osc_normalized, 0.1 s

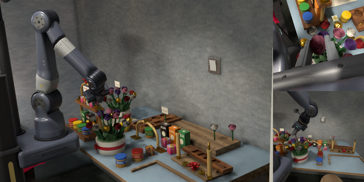R 281 -73 1086, 31 67 -67, 95 -19 26, 27. Base. Camera -514 -1550 1557, 56 79 -25, 81 -59 -7

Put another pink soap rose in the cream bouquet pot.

[-0.003, 0.002, -0.049, -0.003, -0.003, 0.023, 0.59, 0.000, 0.000, 0.000]
